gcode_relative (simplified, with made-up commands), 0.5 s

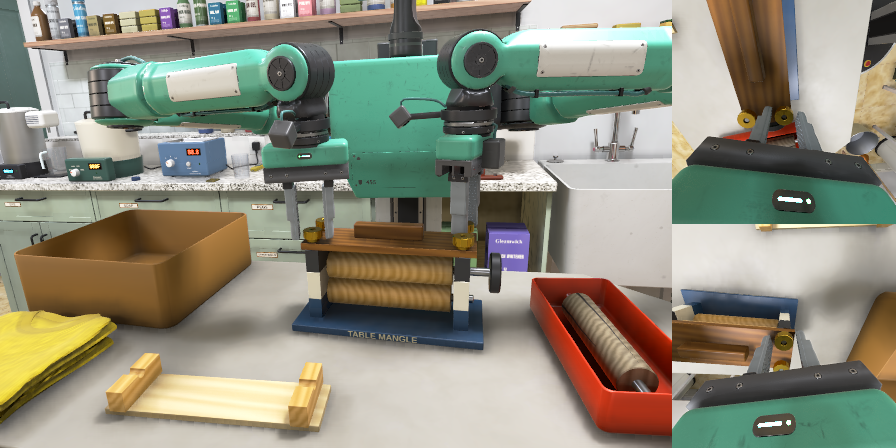R 544 -117 146, -2 1 -100, 15 -99 -1, 36. L 511 92 148, 0 0 -100, -92 38 0, 36. Base. Camera 1138 32 334, -94 -18 -29, -17 98 -5

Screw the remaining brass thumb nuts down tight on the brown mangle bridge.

T1 G91 G1 X-0.1 Y0.2 Z0.2 A0.3 B-0.5 C38.4 S17.8
T2 G91 G1 X-0.5 Y0.4 Z-0.4 A0.0 B-0.1 C13.8 S17.8
